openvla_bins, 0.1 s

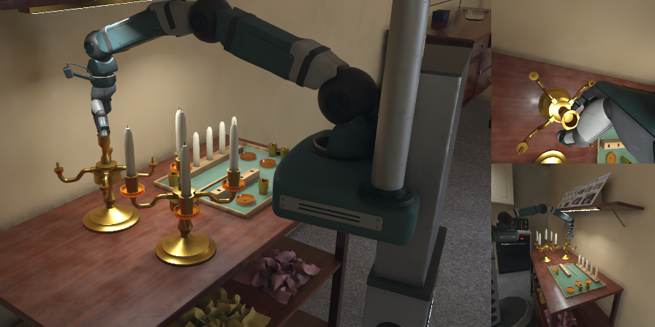R -372 -68 1389, 19 96 -20, -27 25 93, 29, tips 16 16 124, 15 77 125, 7 43 74. Base. Camera 1503, 2 -92 -40

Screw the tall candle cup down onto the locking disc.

128 128 128 128 91 112 79 128 128 128 128 128 128 128 128 128 128 128 128
